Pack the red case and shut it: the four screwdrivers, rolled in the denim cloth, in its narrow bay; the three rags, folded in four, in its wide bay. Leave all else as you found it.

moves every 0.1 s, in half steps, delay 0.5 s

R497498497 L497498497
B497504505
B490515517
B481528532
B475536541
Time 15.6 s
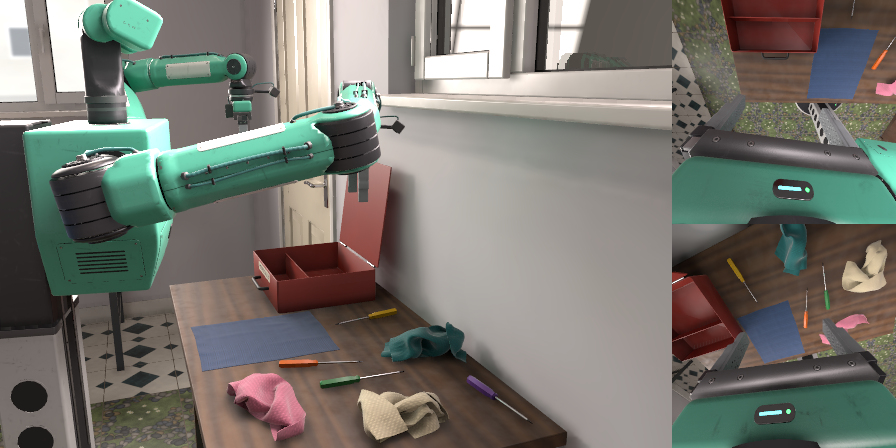C514 R512565581500600500515500401110e503524490 L437548660499600500515500401110e346498679

B472539545
B475535540
B483525529
B493511513
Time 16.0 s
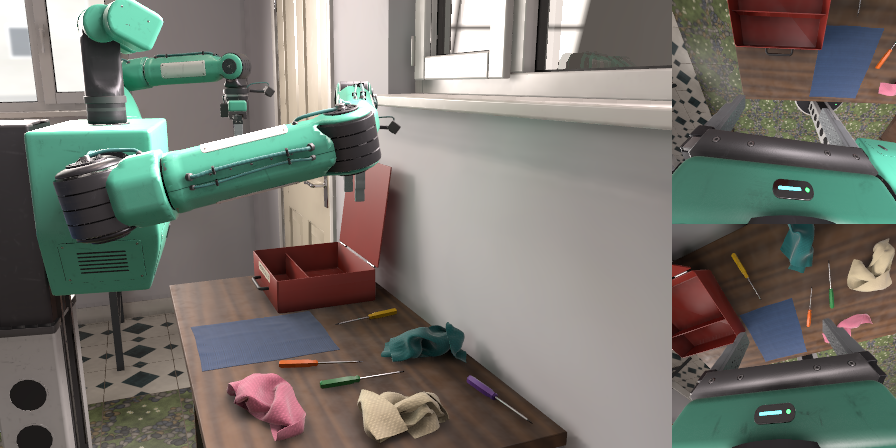C514 R509566588499600501518501402110e501524495 L430547664498600500519501402110e340499681

hold
hold
hold
hold
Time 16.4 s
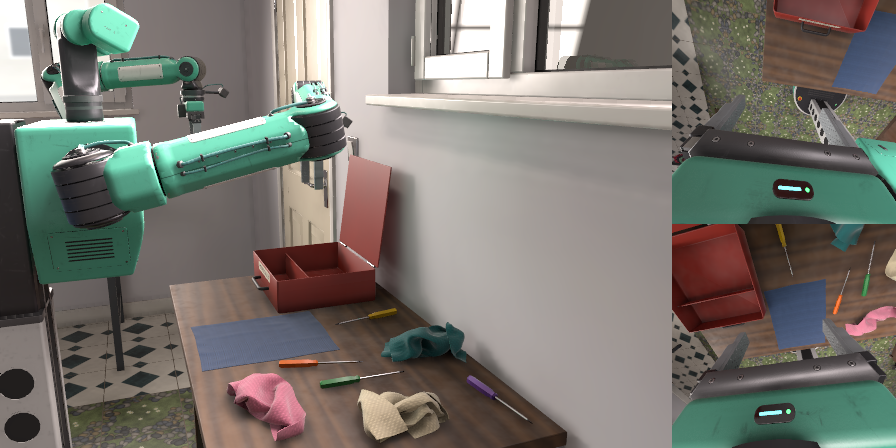C514 R483565621501600499531499405110e491524525 L396548687500600499531499405110e307499689

R486494507
hold
hold
hold
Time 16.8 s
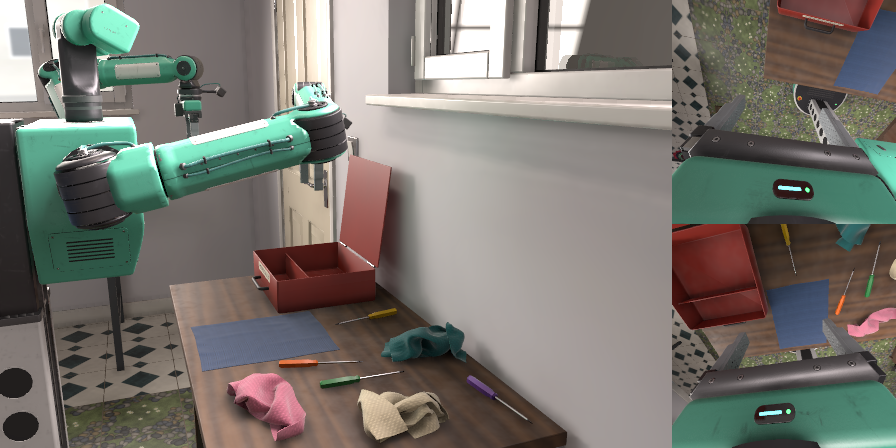C514 R485566620499600500532501405110e490524529 L397547685498600500532501405110e303498690

hold
R496502486 L496534499
R495506472500502500496 L497570500500500500496
R497508466 L501582498
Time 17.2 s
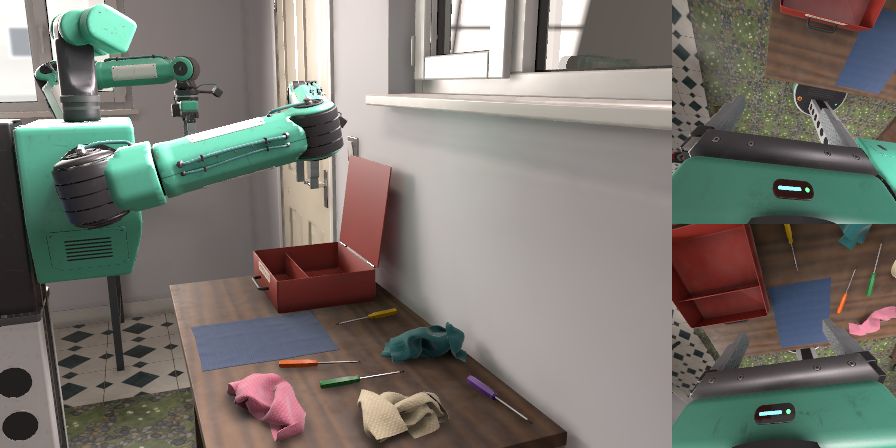C514 R483565622500600500532500405110e489524530 L394548687499600499532500405110e302499690

R498510465500502500500 L504580495
R498510462500504500500 L505582494501498498500
R497510463500504500496 L504584495501498498495
R496512465 L505584497
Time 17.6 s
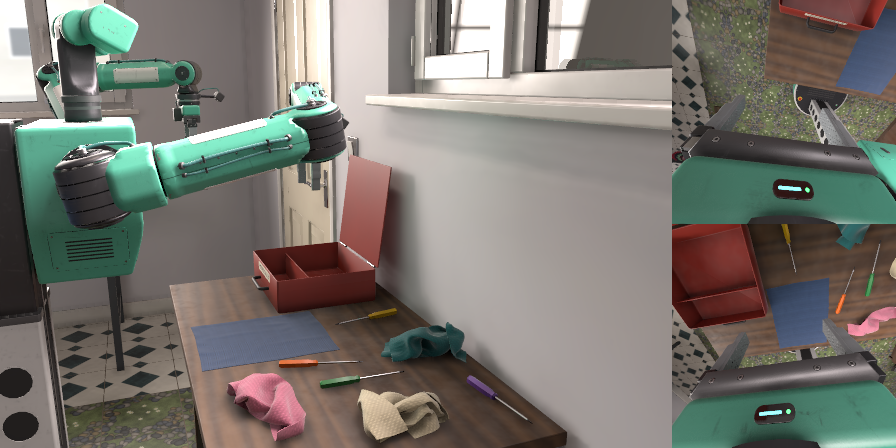C514 R483566620500600500532500405110e490524529 L395553686499600499532500405109e302500690

R497514463500502500500 L507582495
R498514465500502500500 L508580494
R498514462500504500496 L512578492501500498495
R498514462 L512572492
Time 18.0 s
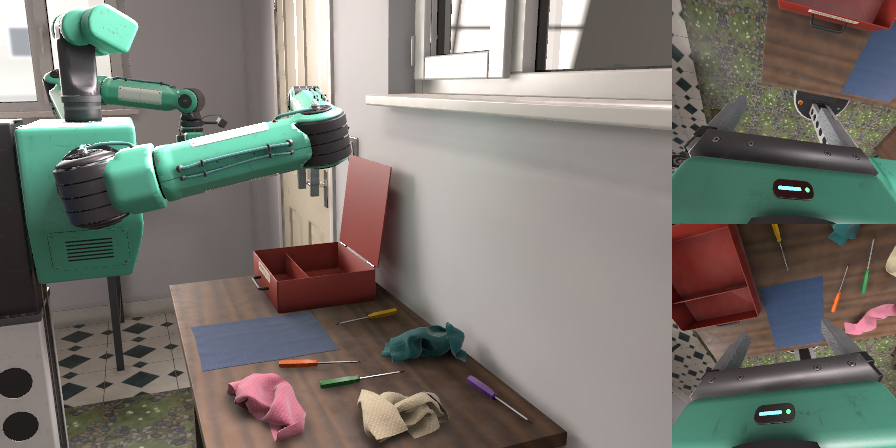C514 R483568612500600500529500404102e492526522 L396572686499600500533500406101e304504694

R497516463500502500500e504508467 L512568492
R495518462500504500500e503506469 L515562492502498501500
R495518462500504500495e503510469 L516556490502498501495
R497518466e503512469 L516546490
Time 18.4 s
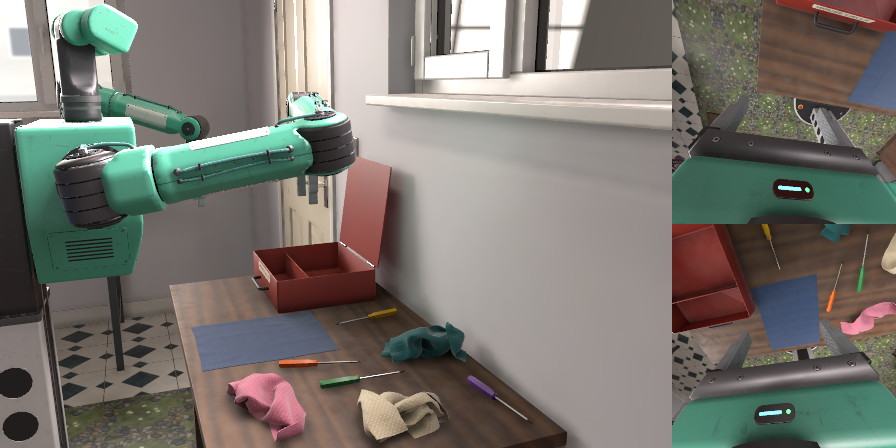C514 R483572605500600500528500404098e494528514 L398591685500600499533500406096e309509699

R497518463500502500500 L517538489
R496520465499504502500 L519528487
R496522465499504502495 L523520482501498498495
R497522466500504500500 L530516473
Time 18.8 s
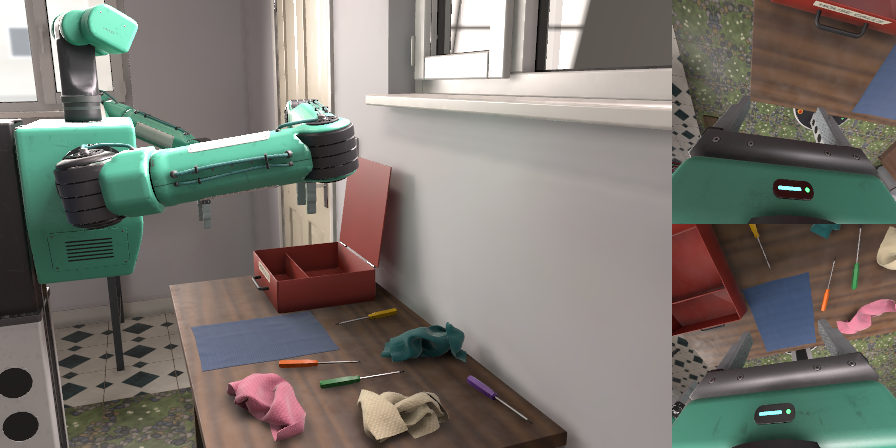C514 R482576597500600500525500403093e495530506 L402606684499600500534500406091e316518707

R497522466 L537514463500498500500
R496522468500504500500 L543512452
R496524471500504500495 L551512443500498500495
R496524471 L557510436
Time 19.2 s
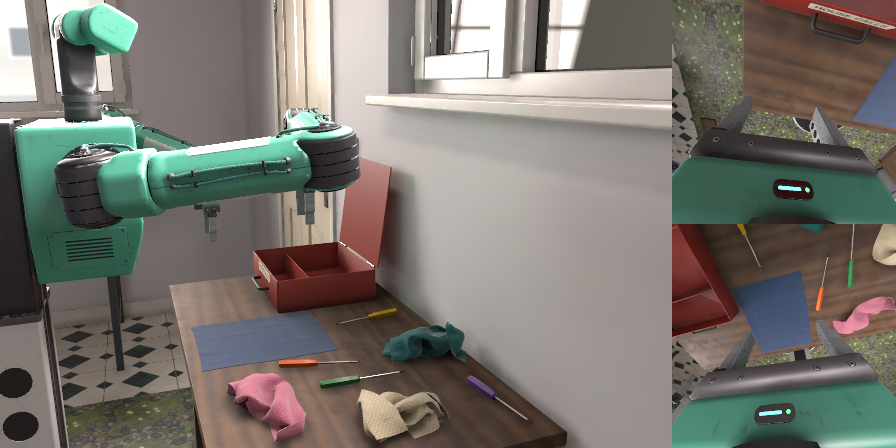C514 R482581590500600500523500403088e496533499 L406614682500600500534500406086e322530712

R496524471500502500500 L564508431500498500500
R498524472500504500500 L568508426e615608472
R495524475500504500500 L566506428e613568475
R496514483 L540502455e568526487
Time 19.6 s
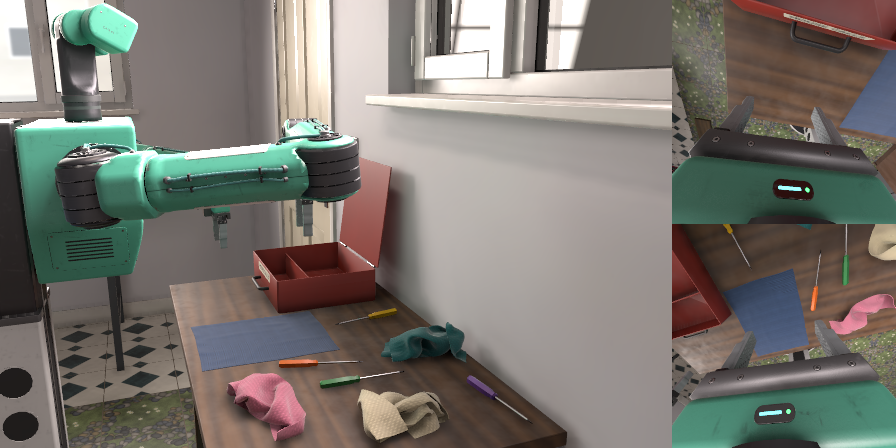C514 R482586583500600500520500402083e496536492 L415618673500600500535500406081e330554715

R495504493500500500497 L511500483498500499497
R496498499
R497496500
L498498499500500500500
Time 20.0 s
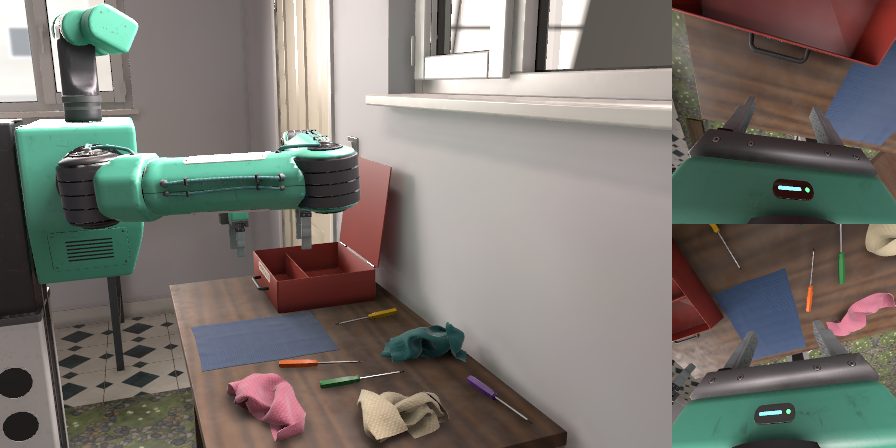C514 R481592577500600500518500402083e495539486 L430620658500600500536500407081e353583711

hold
hold
hold
hold
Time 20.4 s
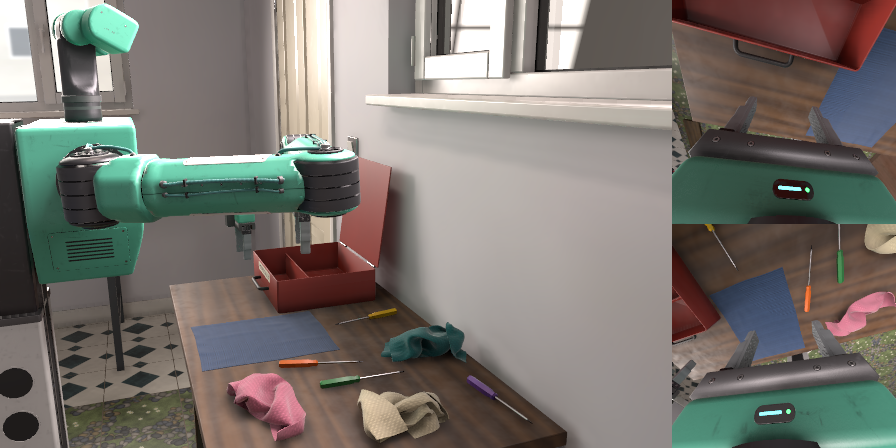C514 R481593576500600500517500402080e495540485 L433620655500600500536500407078e361586709

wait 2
R498498496 L497498497
hold
R497498497
hold
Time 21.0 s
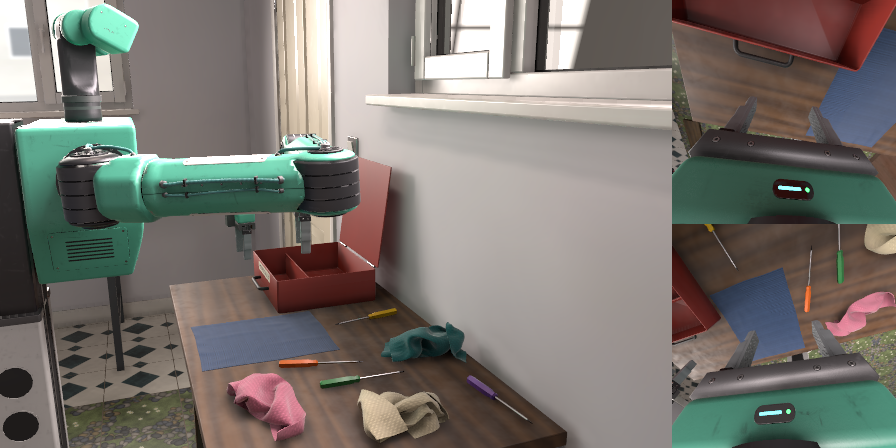C514 R481593576500600500517500402080e495540485 L434620655500600500536500407078e361586709

hold
R498510487500502500497 L531502466e556504492
R495522478500504500500 L565504435500498500496e608502484
R498530475 L581504429e617498476
R498530475502504501495 L580506434500498500497e608494471
R495528478 L575508443e597498466
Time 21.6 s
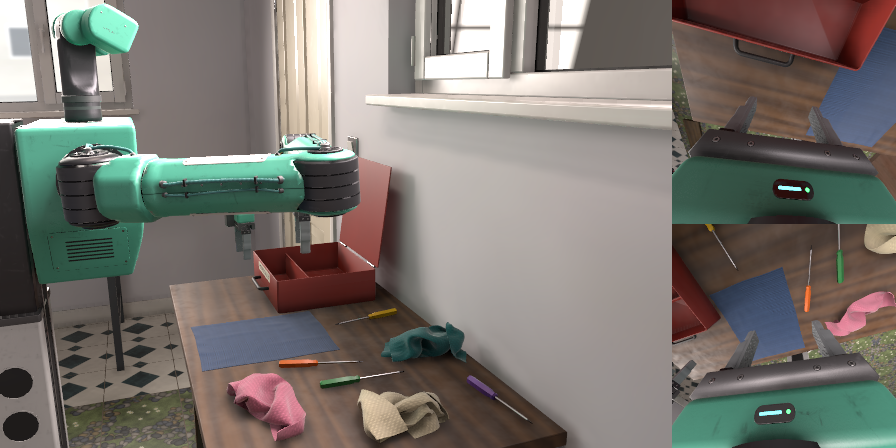C514 R481593576500600500517500402080e495540485 L433620655500600500536500407078e361586709

R494528479501504498500 L573508451e587490469
R493530481 L569508462498498499500e574490468
R494532479500504500495 L569508472500496497495e561500465
R496532481 L568512476
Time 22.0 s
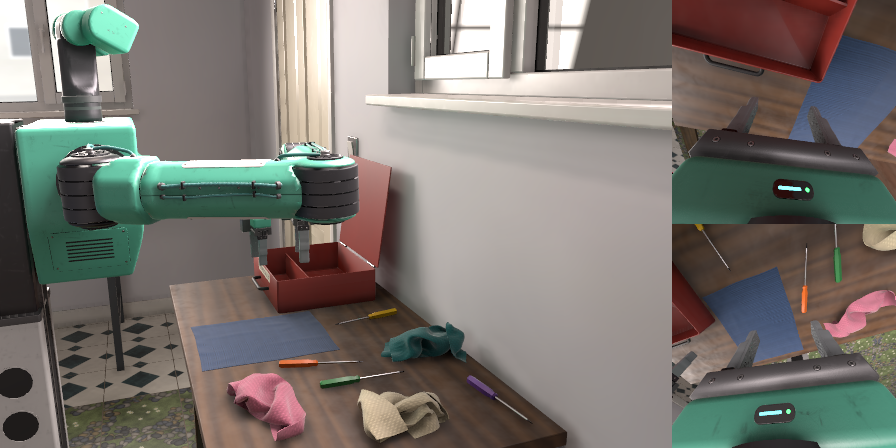C514 R480598572500600500515500401072e494542481 L448621643500600500537500407071e379586706

R494534482500502500500 L568512479500498500500
R494534482500504500500e495512490 L568512482
R496532483500504500495 L570512483498498499496
R494532485500502500500 L570514483500498497500
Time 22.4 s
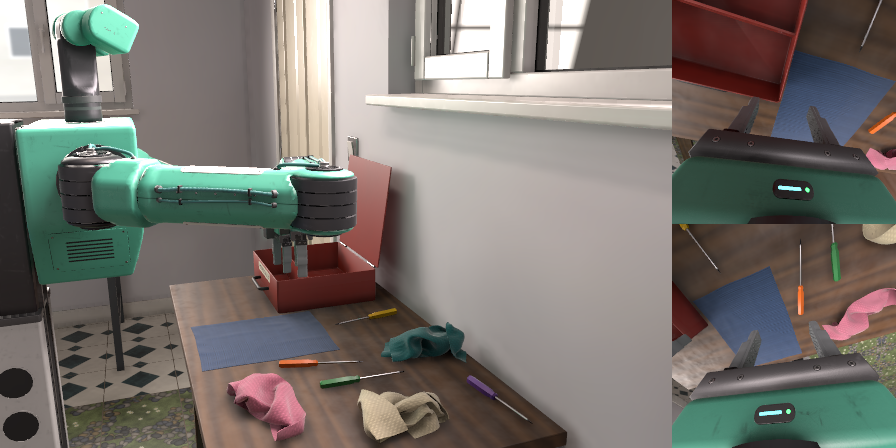C514 R480605568500600500513500401067e493546477 L464624633499600500539500408066e398584700

R494534485500502500500 L570514486
R496534486500504500500 L570512488
R495534488500504500496 L569514490500498500495
R493532489 L567514492
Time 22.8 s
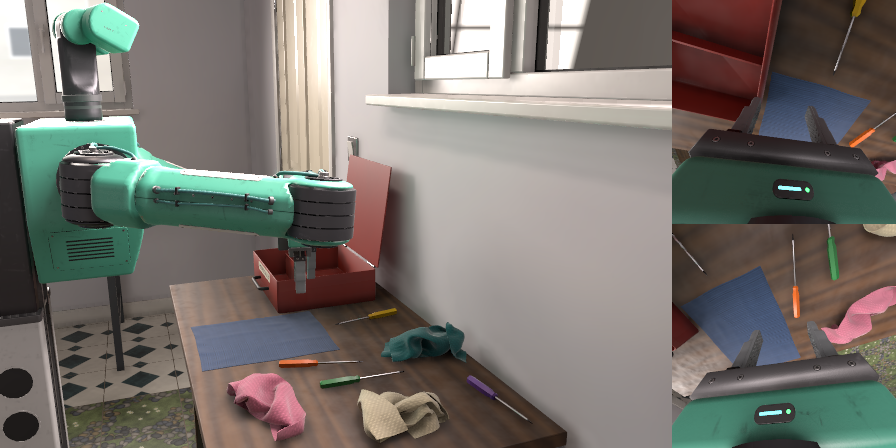C514 R479613564500600500510500400062e492550473 L480627629499600500540500408062e410585691

R495532490500502500500 L568512494500498497500
R496532489500504500500 L568512494
R495532490500504500496 L565514497501498498497
R495530493 L565512500
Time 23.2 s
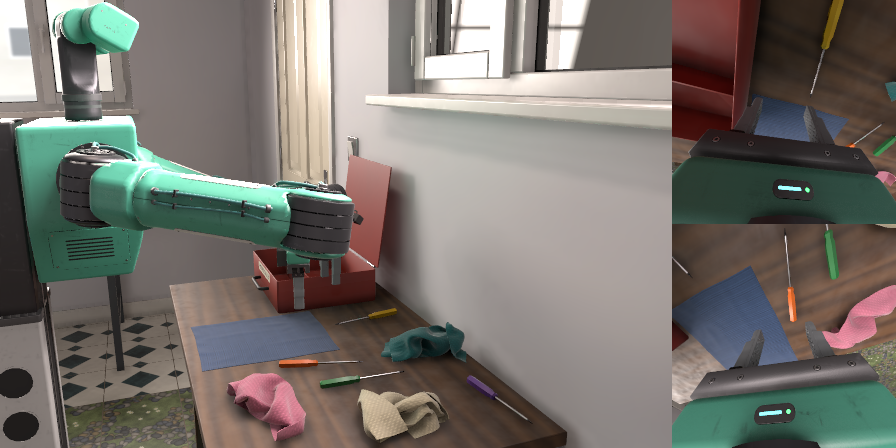C514 R478621560500600500507500400058e491554470 L496630626499600500541500409057e420585682

R495530493501502498500 L564512502
R495530493 L561512505498498499500
R495526493500502500500e499510504 L554510507
R497516497 L531506503e523484467
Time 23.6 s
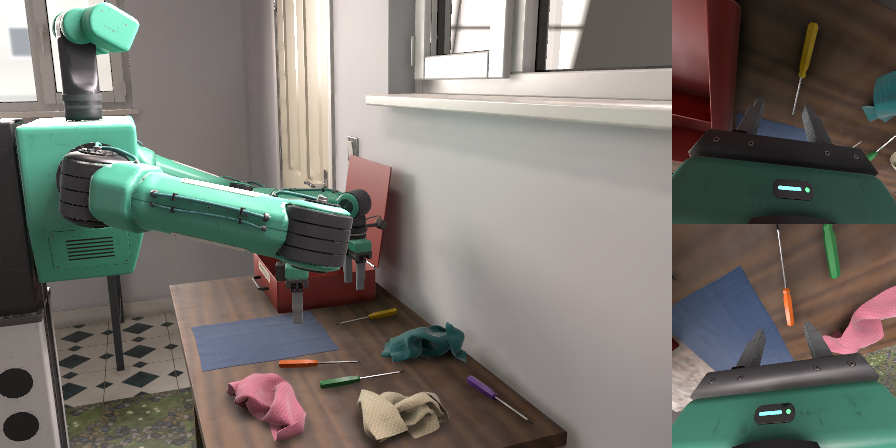C514 R478629558499600500505500400054e490558468 L512634625500600500542500409054e430584672

R497502500500500500497 L507500501501500498497
R496496502498500499497
R496498502
hold
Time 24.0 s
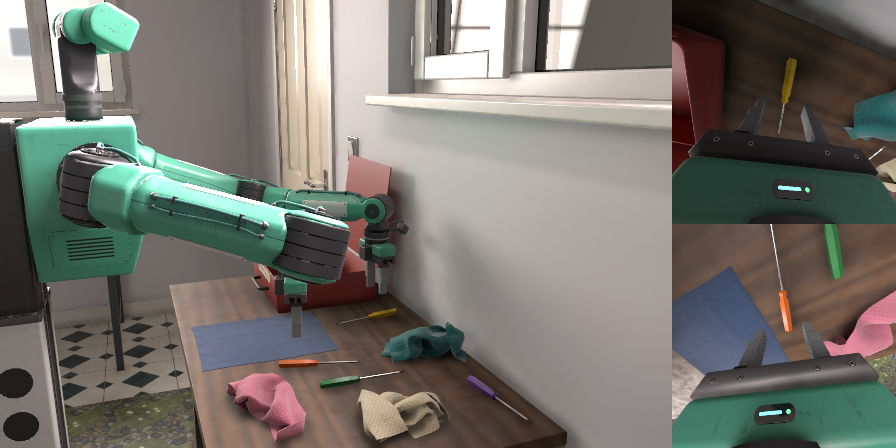C514 R477636556500600500504500400054e489562467 L527637625499600500543500410055e438581660

hold
hold
hold
hold
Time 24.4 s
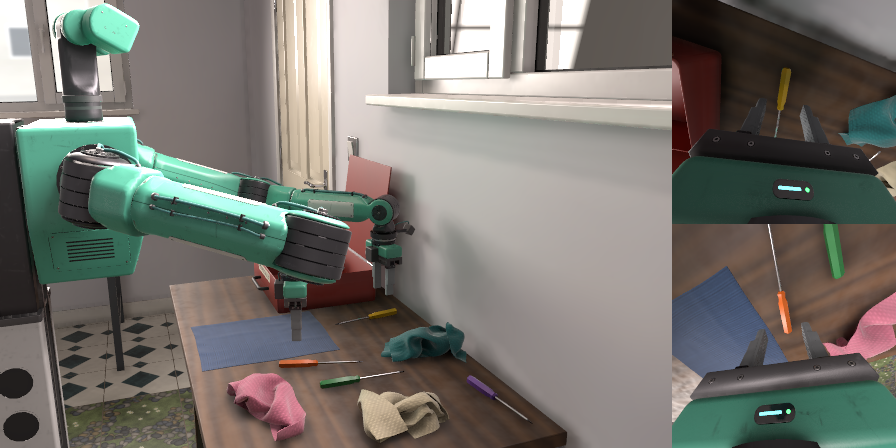C514 R477637556500600500503500400051e489562467 L530637626500600500543500410052e441579657

hold
R497498503 L497498503
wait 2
R497498500
hold
R497502500500500500497 L499502502500500500497
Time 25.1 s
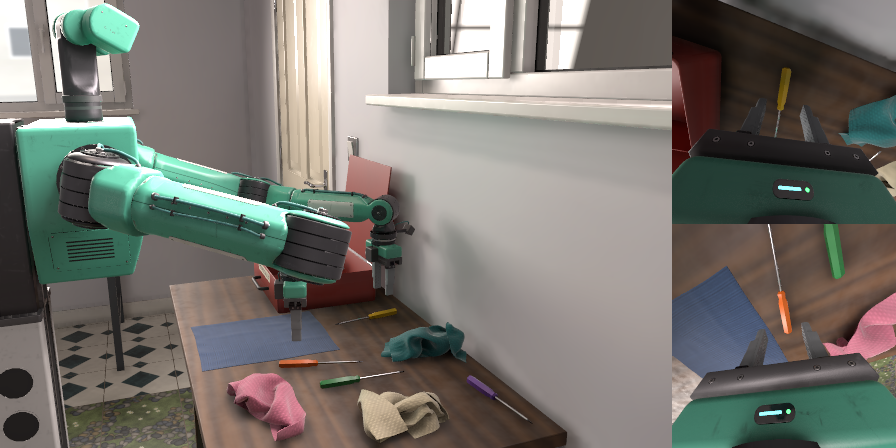C514 R477638556500600500503500400051e489562467 L530637626500600500543500410052e441579657

R494530498500502500500 L499528504500498500500
R492558494500502500497 L502558504500496500497
R494564495500502500500 L502566504
R496558499 L502558504501498498500
R497546500e498520509 L499546502
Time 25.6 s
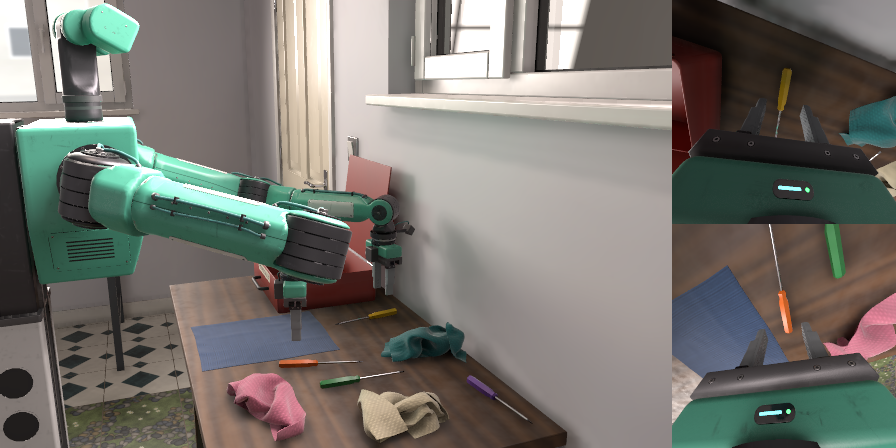C514 R477638557500600500503500400050e489562467 L530638626500600500543500410050e441579657

R497534500 L497532500
R499516502 L497516500
R497504500 L497504500
hold
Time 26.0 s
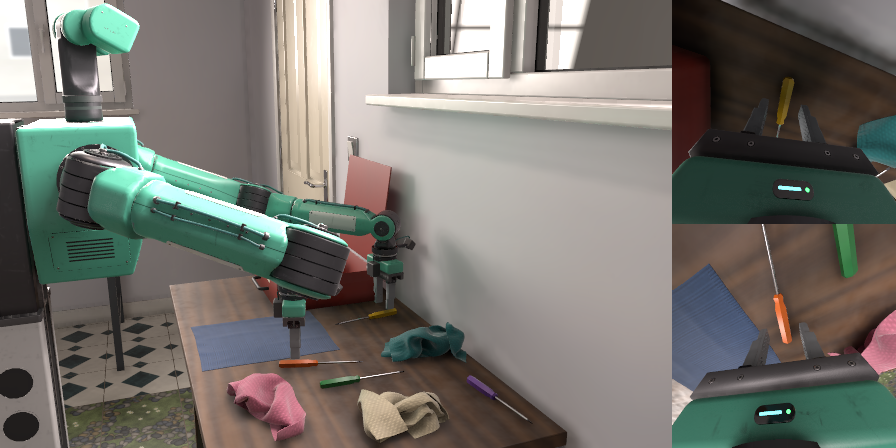C514 R476650556500600500502500400045e488568468 L531650627499600500545500411046e441583653

hold
R499498502500500500460 L497498500500500500460
R499498502500500500460 L497498500500500500460
R497498500501500498465 L496498502500500500466
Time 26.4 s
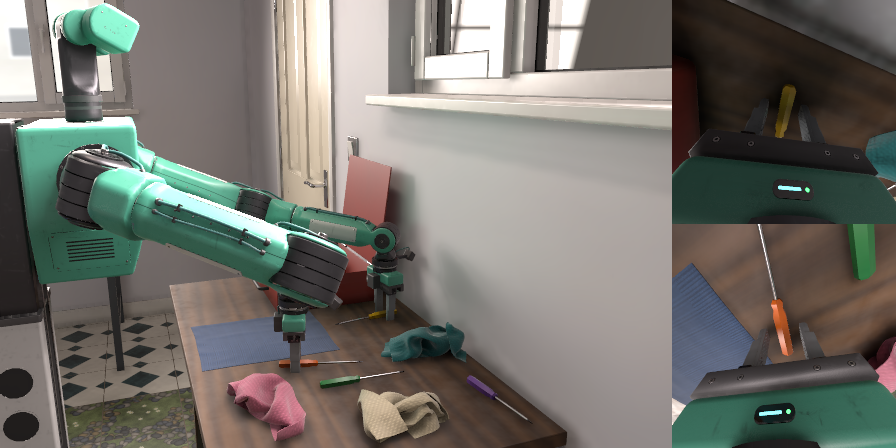C514 R476656556500600500502500400045e487571469 L531656627500600501546501411045e441585650

hold
R497498500
hold
hold
R497474503500494500500 L497482500500498500500
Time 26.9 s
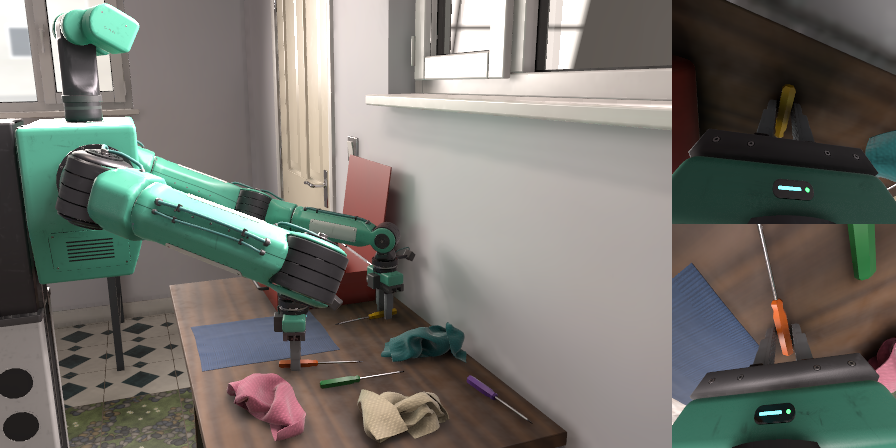C514 R476656556500600500502500400019e487572469 L531656627500600500545500411019e441585650

R495454503500486500500 L494466500
R493454505500482500500 L494458500498498499500
R492466506500480500500 L492460501
R494480508500474500500 L492464501500496500500
R492492509500470500500e509488518 L490470502500494500500
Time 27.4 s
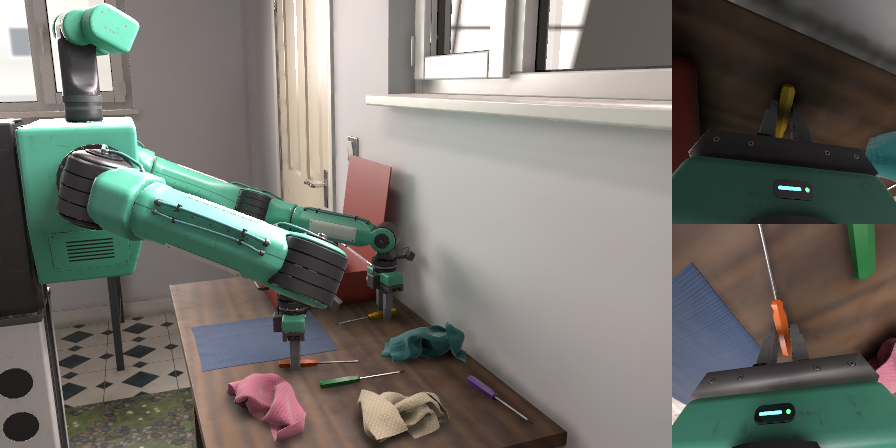C514 R476656556500600500502500400018e487572468 L531656627500600500546500411019e441586650

R491498511498470499500 L489474504500488500500e501490511
R488498514498468499500 L487478502500480500500e499492510
R487498515500466500500 L483480501499476502500e497498510
R486498517500466500500 L481482504499474502500e493500515
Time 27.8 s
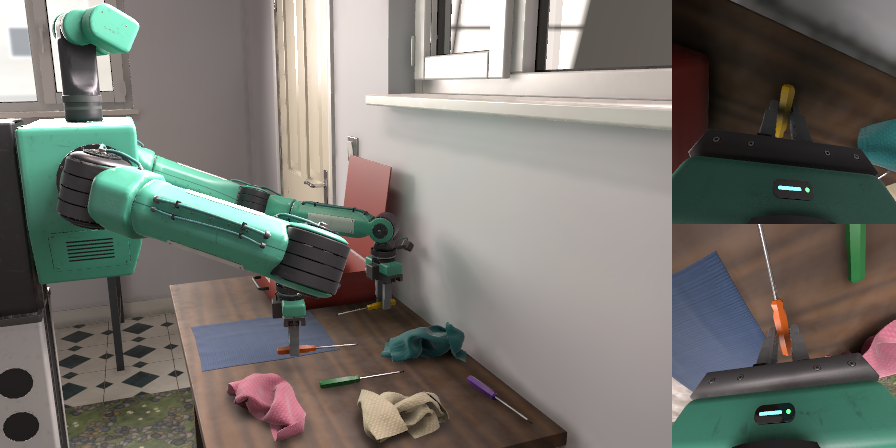C514 R475647556500600501515501401018e488567468 L530648627501600500547500412019e440584654

R486498520500466500500 L476480506500472500500
R485498521500466500500 L474480506500472500500
R483498523500464500500 L472482508500474500500
R483498523500464500500 L471482507500474500500
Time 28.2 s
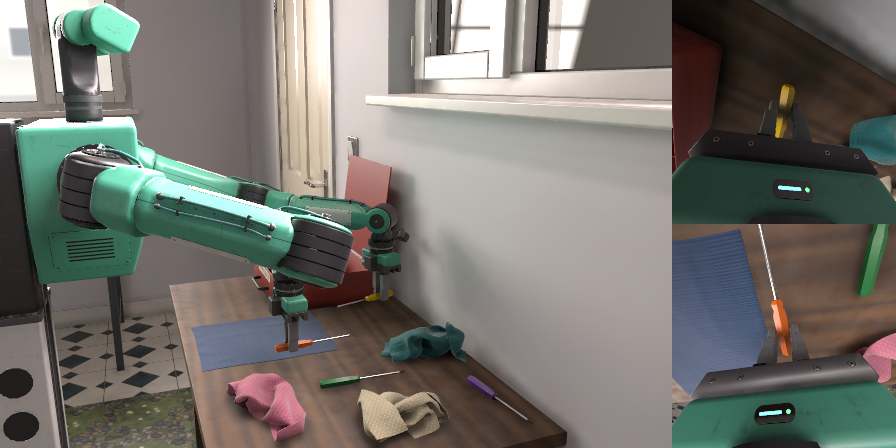C514 R474647559500600500538500407018e490565472 L528643627500600500555500417019e439582658

R483498523500464500500 L468482507500472500500
R485498524500464500500 L465484507500472500500
R484498525500464500500 L464486506500474500500
R484498525500464500500e507492535 L464486509500474503500
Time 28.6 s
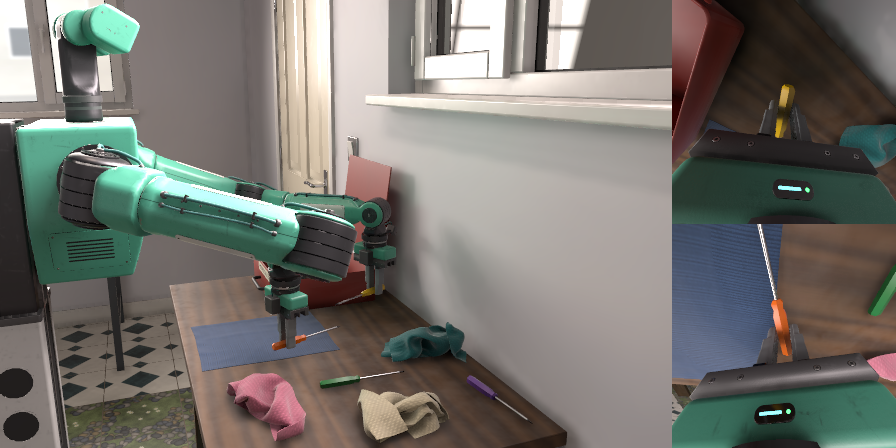C514 R471647563500600500561500421018e492564477 L524639628500600500572500430019e436583663

R482498524500464500500e507490535 L464486506499472502500
R483498523500464500500e505494531 L461488506500472500500
R485498521501464498500e504494529 L461490506500472500500
R486498520501464498500 L462490505500472500500
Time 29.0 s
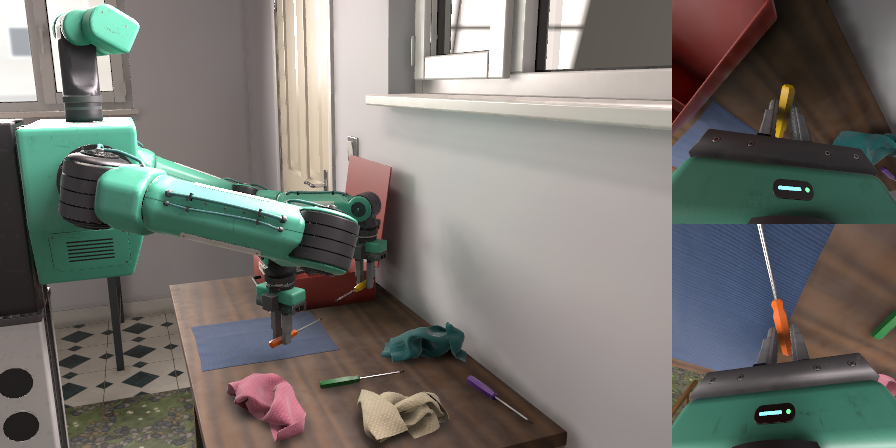C514 R467647568500600500581500441018e493564484 L517636630501600500585499447019e431585669

R487500518500464500500 L462492502502474501500
R487500515500464500500 L463492500502474501500
R488498514500466500500 L463494500500474500500
R490498512500468500500 L464494499500474500500
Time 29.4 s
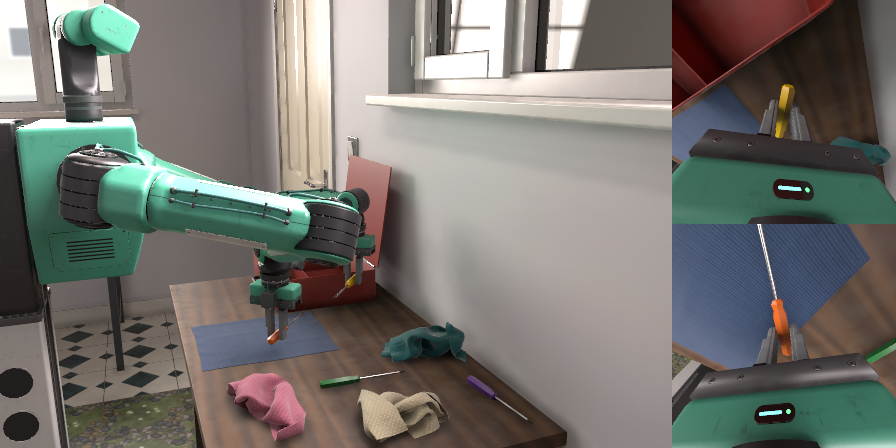C514 R464647574500600500594500466018e494562491 L509633631500600500594500466019e426588674

R492498509500468500500 L466496497499476502500
R492498506500468500500 L469498497499476502500
R493504505500476500500 L470498495500476500500e485508508
R496512502500486500500 L468498494500478500500
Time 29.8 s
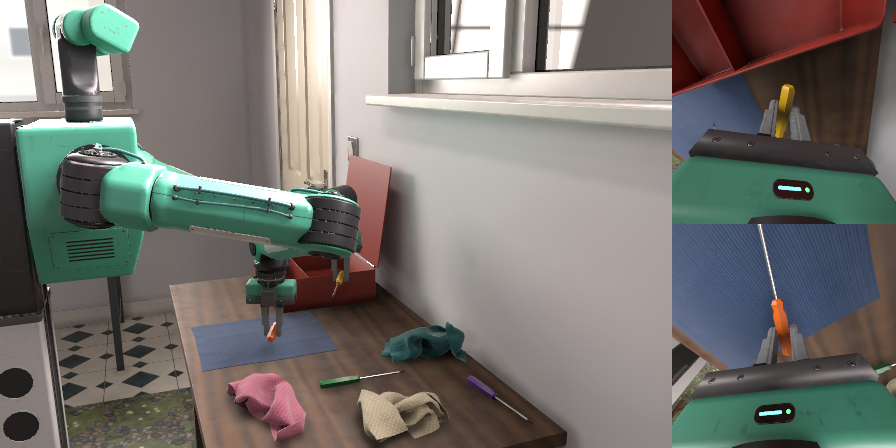C514 R461647578500600500600500494018e495561497 L501632632500600501599500487019e421591678

R496520502500490500500 L470498493500478500500
R496526502501492498500 L470498493502478501500
R497528500501492498500e498512509 L471498494502480501500
R497526500500492500500e498510509 L474498494500482500500
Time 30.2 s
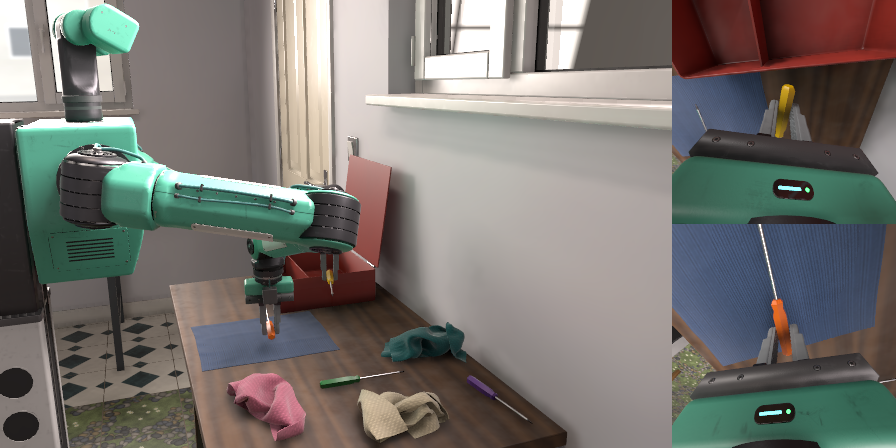C514 R460647580500600500598500519018e495560501 L493631632500600500600500506019e416594681

R497514500e499506504 L483498496500488500500
L494498498
hold
hold
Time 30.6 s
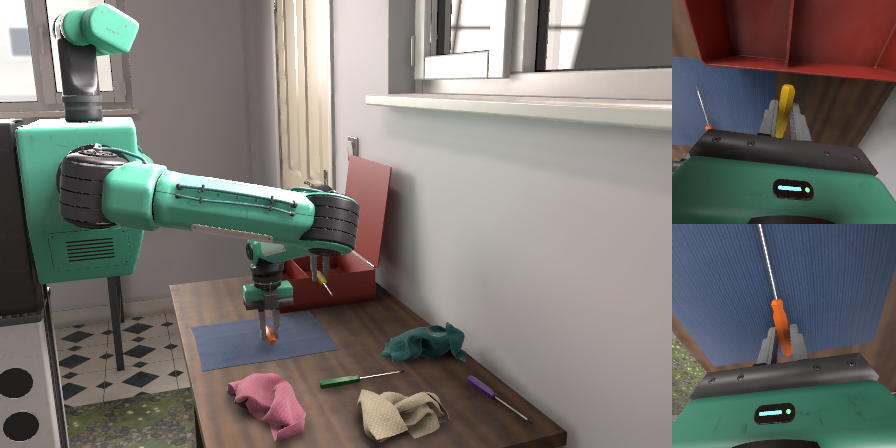C514 R459651581500600500596500528018e495562503 L487631630500600500597500524019e412597682

hold
hold
R500500497
L498498496
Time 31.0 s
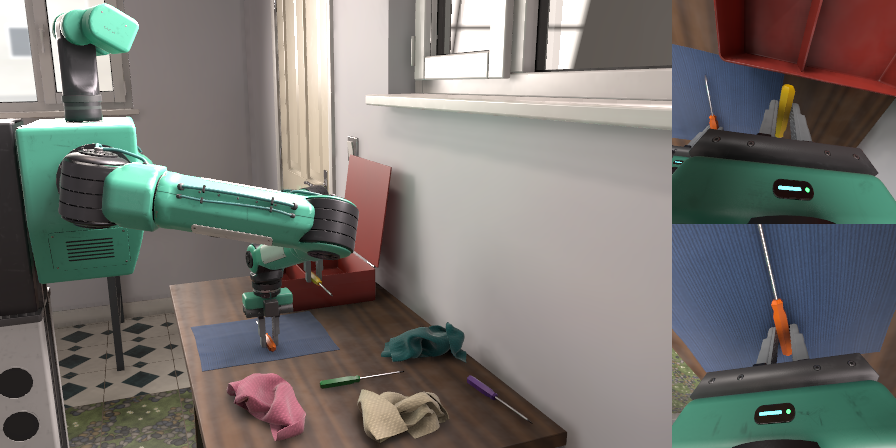C514 R459655581500600500595500532018e494564504 L483631630500600500595500532019e410598683

hold
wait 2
R498498499500498500510
R498498499500498500508
hold
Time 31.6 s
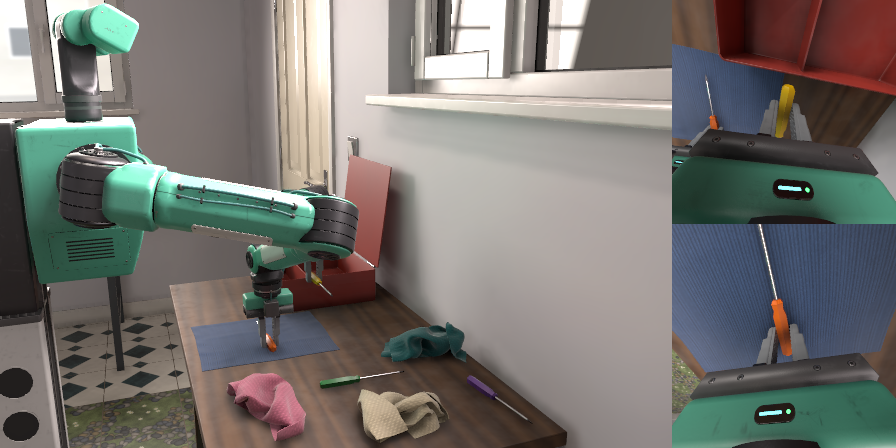C514 R459655581500600500595500532018e494564504 L484631629500600500595500532019e410598683

hold
hold
hold
R498478499500502500500
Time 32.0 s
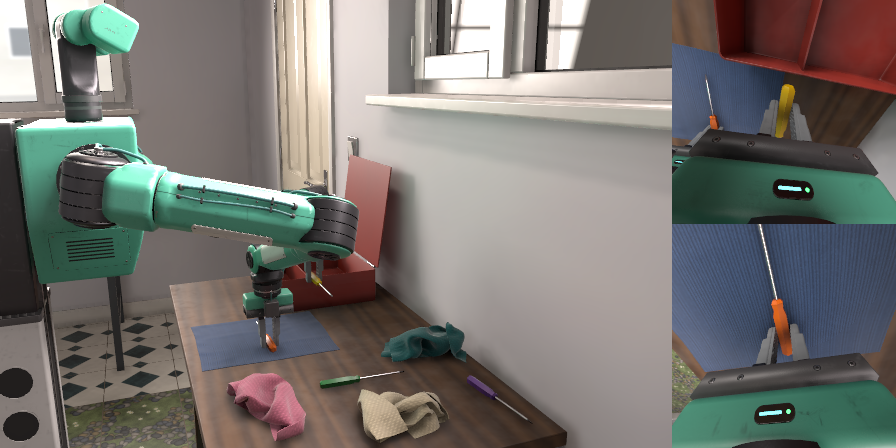C514 R459655581500600500595500532027e494564504 L484631629500600500595500532019e410598682

R500460497500504500500
R500456497500504500500 L494498498
R500462494500506500503 L493498496
R504472493500512500500 L493500496
R505480488500518500500 L490500497
R511486478500526500500 L487500494
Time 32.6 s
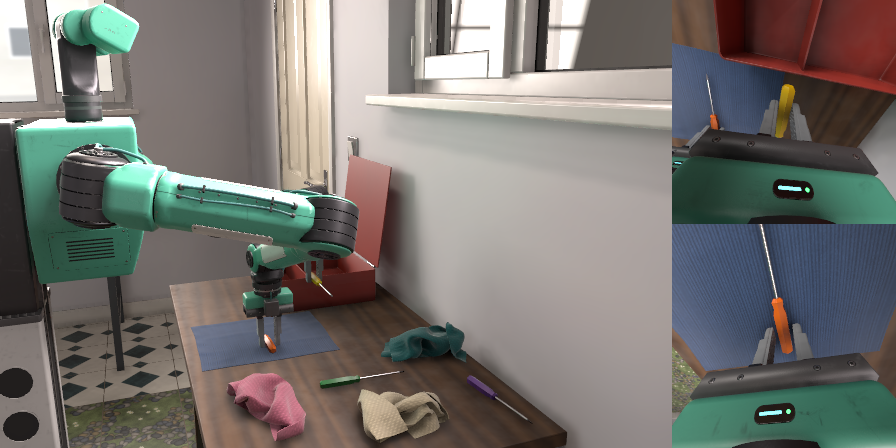C514 R459653581500600500595500532026e495563504 L484631629500600500595500532019e410598682

R519490469500530500503 L485500493
R526492459500532500500e499490449 L484500491
R531492451500534500503 L482502493
R536492444500534500500 L480502493
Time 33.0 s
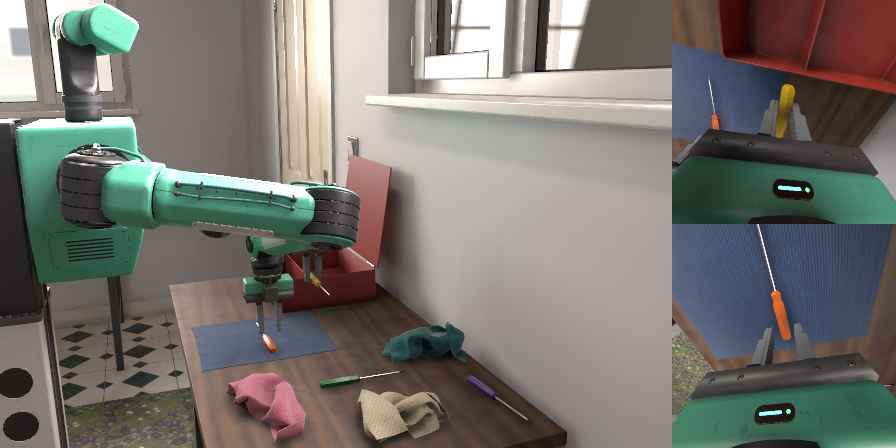C514 R460645580500600500597500526029e495558501 L483631629500600500595500532019e410599683

R540492440500534500500 L476502488
R543494440500534500500 L464508480
R542494441500536500504 L448516472
R537496447498536499500e482490443 L434524463e475520502
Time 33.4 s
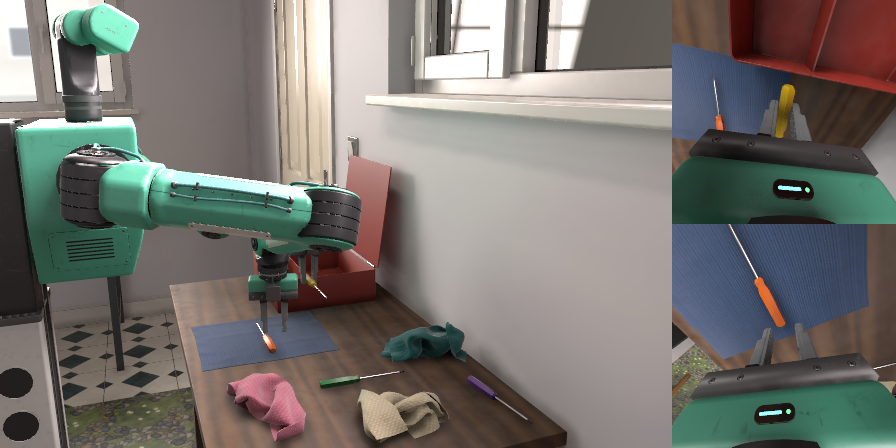C514 R464643574500600500600500504032e495557492 L480632628500600500595500532019e408600683

R534498453498534499500e485492453 L428530458
R534498460500536500500e484498457 L428534458
R528500466500536500500e487496466 L436534461
R527500468500534500500e488498474 L452532473
